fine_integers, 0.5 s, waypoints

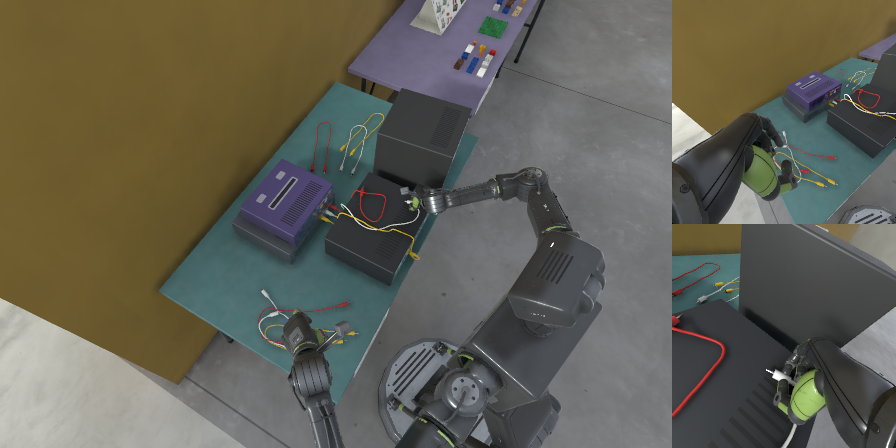R 543 -294 117, 23 14 -96, 50 -86 -1, 0, tips 18 36 106, 18 56 108, 7 43 65, -10 40 58, -21 41 53. L 379 335 419, 1 -42 -91, -100 0 -1, 11, tips 18 -28 106, 17 -66 108, 7 -43 74, -10 -40 66, -21 -40 59. Base. Camera 138 497 1391, 37 -36 -86, -70 -71 0
54272,-29406,11741,-29341,-7906,-4009,0,1757,3558,10554,1846,5639,10816,677,4347,6531,-954,4007,5798,-2132,4062,5303,37856,33491,41867,19786,-19838,4469,1132,1766,-2823,10633,1741,-6577,10759,651,-4332,7405,-1003,-3983,6627,-2103,-3952,5900,0,0,0

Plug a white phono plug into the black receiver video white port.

54290,-29414,13001,-29338,-7910,-3996,0,1997,5322,9501,2235,3983,9730,678,4449,6326,-1036,4082,5705,-2151,4187,5138,37859,33480,41866,19783,-19836,4464,1146,1769,-2833,10630,1725,-6605,10739,650,-4338,7420,-1007,-3983,6624,-2150,-3958,5870,-2,-1,-2
